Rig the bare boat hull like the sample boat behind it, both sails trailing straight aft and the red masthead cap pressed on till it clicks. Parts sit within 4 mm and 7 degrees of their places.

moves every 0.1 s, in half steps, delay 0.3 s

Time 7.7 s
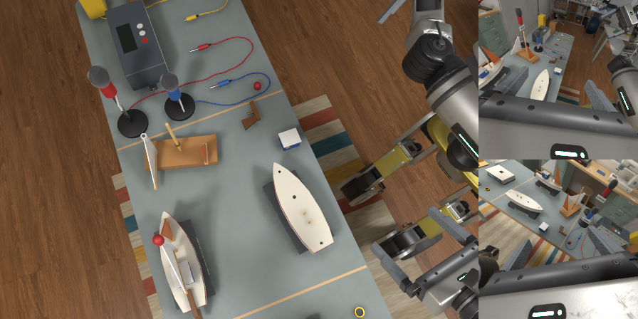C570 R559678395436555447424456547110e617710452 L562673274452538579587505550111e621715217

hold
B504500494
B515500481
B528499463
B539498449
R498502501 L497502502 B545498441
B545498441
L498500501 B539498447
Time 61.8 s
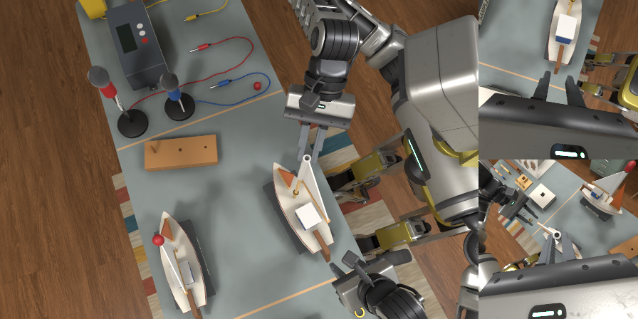C570 R525676306484576438403500524014e530671403 L546725265477586544589501546031e597722198

R500514500501498502500
R500530500
R500544500
R500552500
R499556498502500499500
R499558498
R500558500
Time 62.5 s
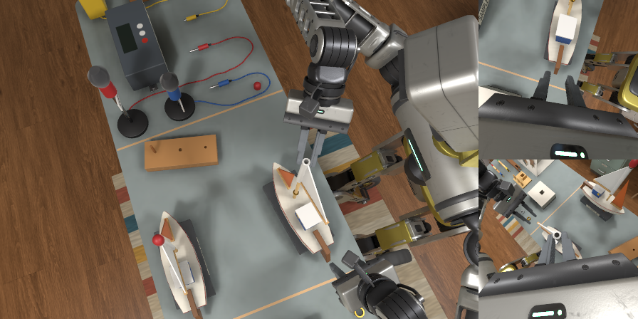C570 R525683306484577438403499523014e529675405 L546725265477586544589501546031e597722198

R500558500e498520513
R500554500
R500548500
R500538500
R500526500
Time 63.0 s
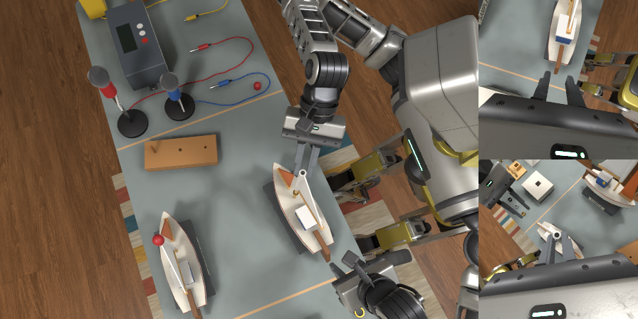C570 R525699306484577438403499523014e528681408 L546725265477586544589501546031e597722198

R501514502
hold
R500502500502500499500
hold
hold
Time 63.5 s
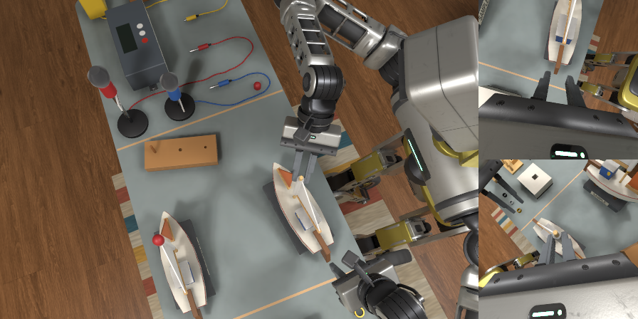C570 R525707306484577438403499524014e527684410 L546725265477586544589501546031e597722198

R500502500500500500515
hold
hold
hold
R500498500
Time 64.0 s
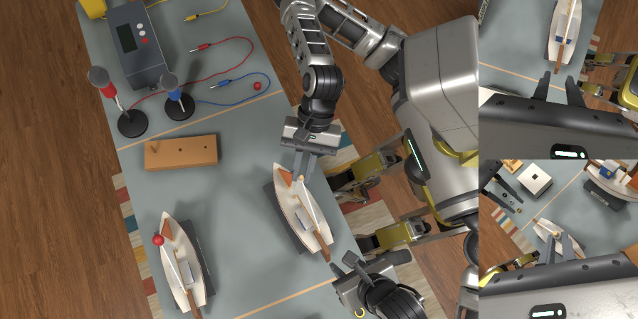C570 R525707306485577438403499524028e527684409 L546725265477586544589501546031e597722198

R502496503
R501492506
R503482512
R505474520
R507466528
R507464535502500499513
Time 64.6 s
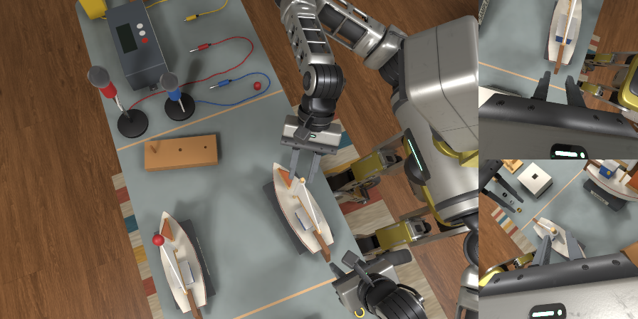C570 R525706307485577438403500524029e528683410 L546725265477586544589501546031e597722198

R501484553503498501500
R491512571503494501500
R483538582502490499500
R479552582503488498500e549550571
R476556581504488500500
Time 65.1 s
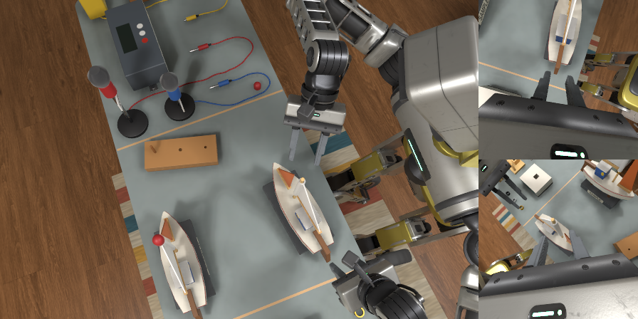C570 R526699318485578439403499522042e533686420 L546725265477586545589501546031e597722198

R477554583504488500500
R478554585504488500500
R475552584505488501500
R475550584507488500500
R476550586506486499500
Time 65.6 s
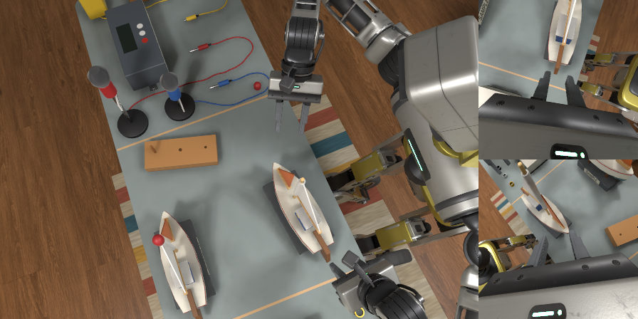C570 R520713341492580440401499511042e548699438 L546725265477586545589501546031e597722198

R476548586504486500500
R475548587504488500500
R477548588504488500500
R477550588505486501500
R476550586505486501500
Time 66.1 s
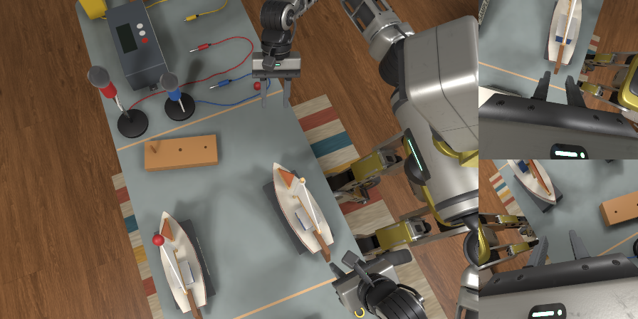C570 R513727364500582443400499499042e562705446 L546725265477586544589501546031e597722198

R478552585504488500500
R480552579504488500500
R482552568504490500500
R487548545504494500500
R493538523
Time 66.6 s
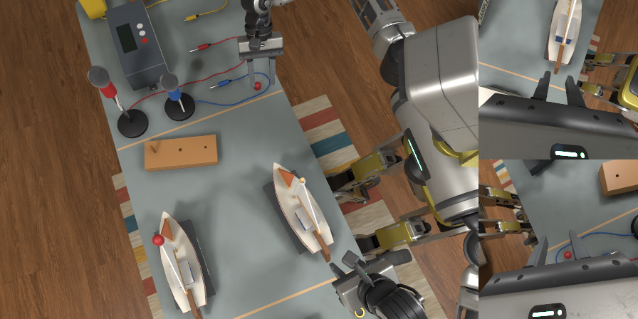C570 R506741388506584446401500487042e568706448 L546725265477586544589501546031e597722198

R498522508
hold
hold
hold
hold
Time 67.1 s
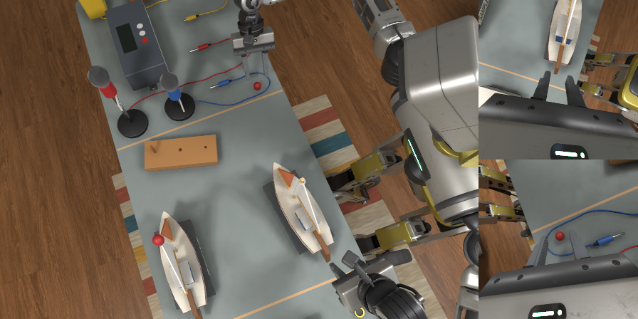C570 R504750397509585448401500483042e568707448 L546725265477586544589501546031e597722198

R500516496
R501532490
R502540487500498500500
R502538487
R501530490
R501520495
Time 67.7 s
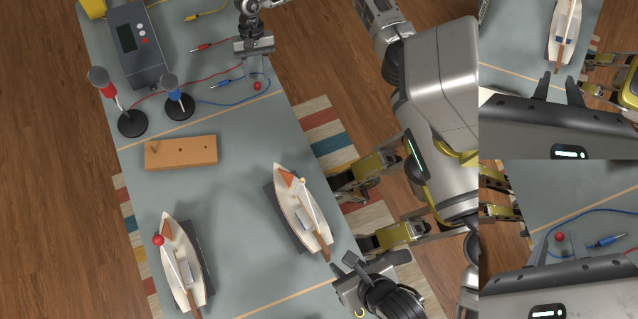C570 R504755395508585448401500484042e567707448 L546725265477586544589501546031e597722198

hold
R500502500
R500500500500500500460
R500500500500500500460
R500500500500500500471
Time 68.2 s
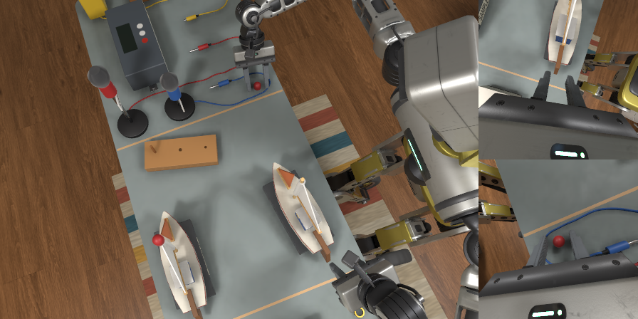C570 R504761393509585448401500483042e567707447 L546725265477586544589501546031e597722198

hold
R500498500
R500484500
R500470500
R500466500
R500470500
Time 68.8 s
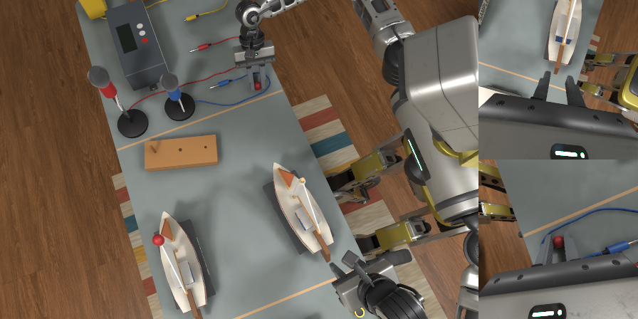C570 R504760393509585448401500483021e567707447 L546725265477586544589501546031e597722198

R500482500
hold
hold
hold
R501472495
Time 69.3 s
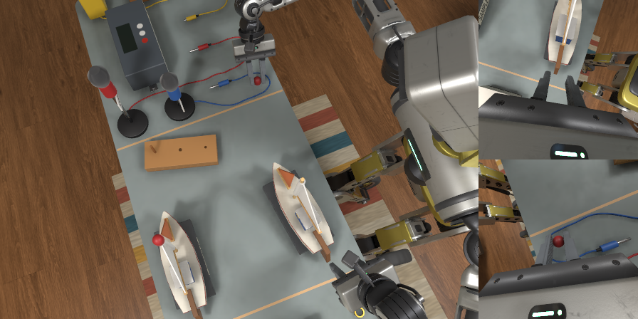C570 R504753394509585448401500483021e567707447 L546725265477586544589501546031e597722198

R503442485500502500500
R507422468500504500500
R510416450500506500500
R514416436502508499500
R515422426502508499500
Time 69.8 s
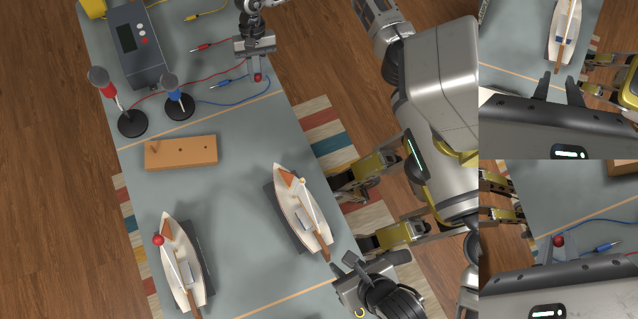C570 R505743390508585448401500484021e566706447 L546725265477586544589501546031e597722198

R517430418501508502500e460482484 Le498500501
R517434415501508502500
R518438413500508500500
R519442410499506498500
R520444407500508500500
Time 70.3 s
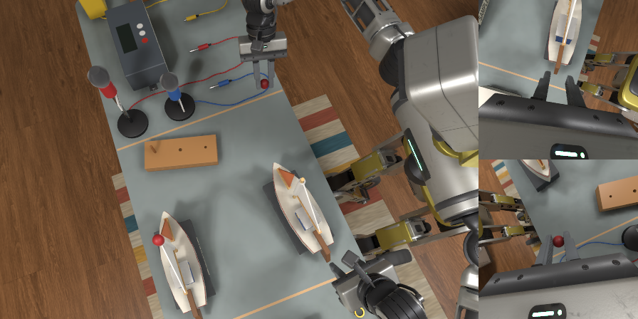C570 R510722370503586449400499492021e556703443 L546725265477587544589501546031e596722198

R520448407500508500500e443462455
R521450406500508500500
R520452404500508500500
R520454404500508500500
R519456403499508503500
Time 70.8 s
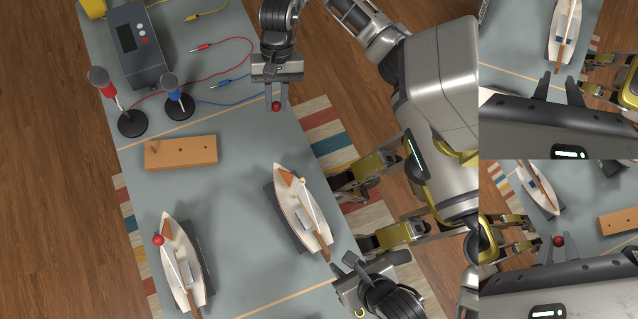C570 R515707344500587450400499499021e540693430 L546725265477587544589501546031e597722198

R521460402499506503500e463446422
R523464401500506500500e472444417
R521474402500508500500e478450415
R518486408500508500500
R514504434
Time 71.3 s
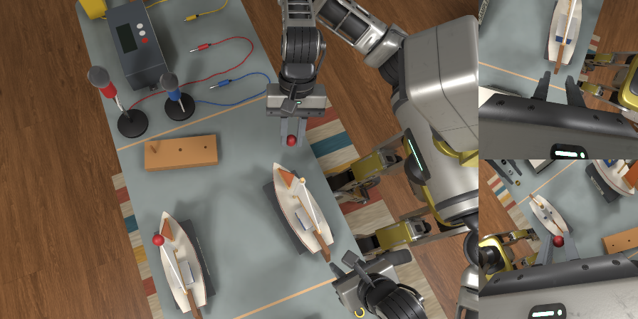C570 R522695318496587451400498506021e529679409 L546725265477587544589501546031e597723198

R508516463
R503516485
R501508495
hold
hold
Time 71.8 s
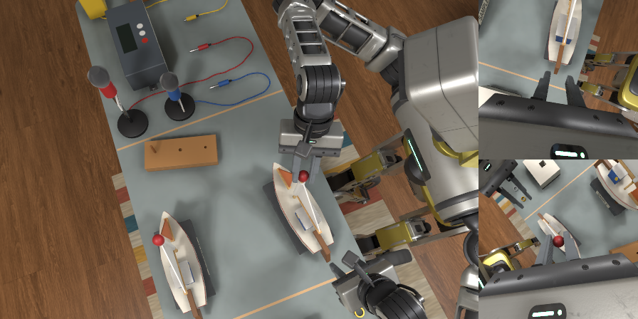C570 R525696302494587451400498509021e525674396 L546725265477586544589501546031e596723198

hold
R498502501
R499506503
hold
R500504500
R500504500
R500504500
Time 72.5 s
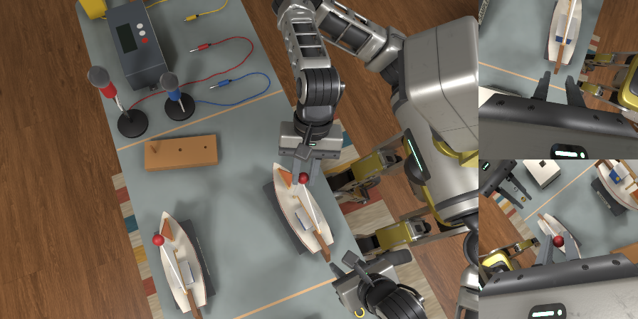C570 R525697302494587451400498509021e525675396 L546725265477586544589501546031e596723198

R500506500
R500510500
R498510501
R499510503
R501510502
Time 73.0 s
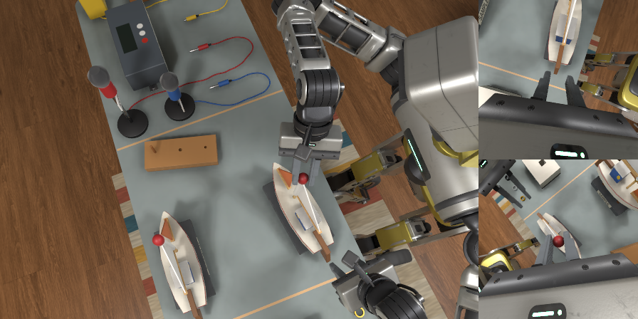C570 R525698302494587451400498509021e525676397 L546725265477586544589501546031e596723198

R500510500
R500514500
R500518500
R498520501
R500500500500500500500
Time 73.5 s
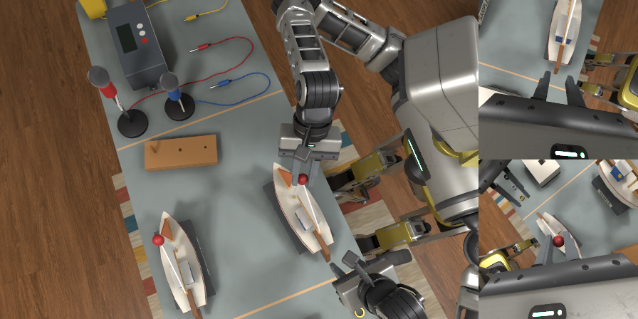C570 R525700302494587451400498509021e525677398 L546725265477586544589501546031e596723198

R500500500502500499500
hold
hold
hold
hold
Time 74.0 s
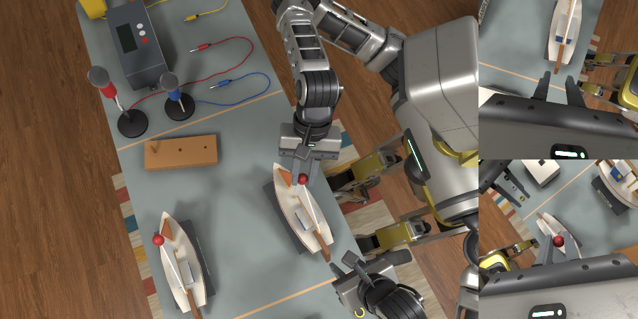C570 R525700302494587450400498509021e525677398 L546725265477586544589501546031e596723198

R500502500503500501515
hold
hold
hold
R500498500
R501494502
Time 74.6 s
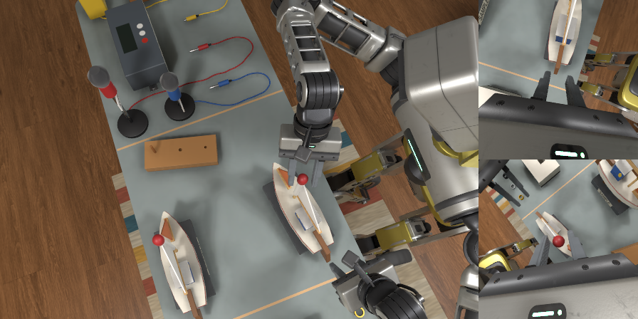C570 R525701302493587452400498509036e525677397 L546725265477586544589501546031e596723198

R500490504
R502480511
R503470517
R504462523
R504454526
R504448530
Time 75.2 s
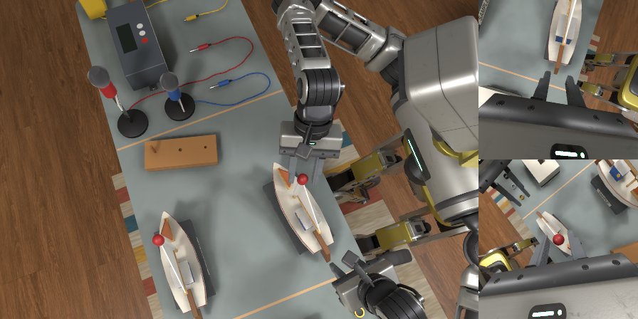C570 R526697304493587451400498509036e526675398 L546725265477586544589501546031e596723198

R502444531
R504444530
R506448529
R504460523
R502474515
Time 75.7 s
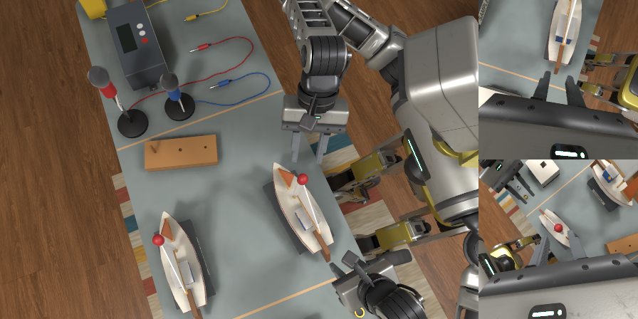C570 R526683312494587451400498509036e529671401 L546725265477586544589501546031e596723198

R500488507
R499496503
hold
hold
hold
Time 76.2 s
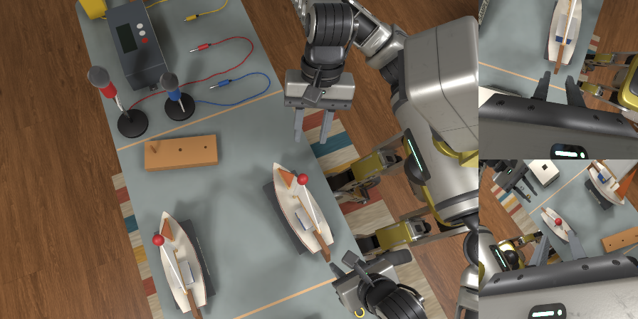C570 R527675316494587451400498509036e531669402 L546725265477586544589501546031e596723198

hold
hold
hold
hold
hold
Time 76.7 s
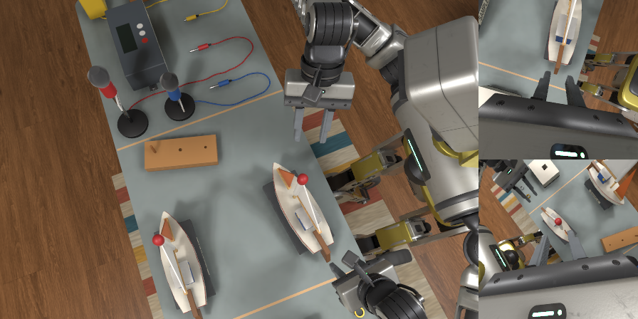C570 R527675316493587451400498509036e531669402 L546725265477586544589501546031e596723198

hold
hold
hold
hold
hold
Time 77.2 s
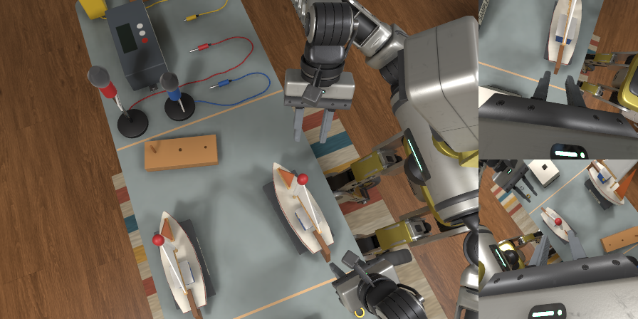C570 R527675316493587451400498509036e531669402 L546725265477586544589501546031e596723198

done
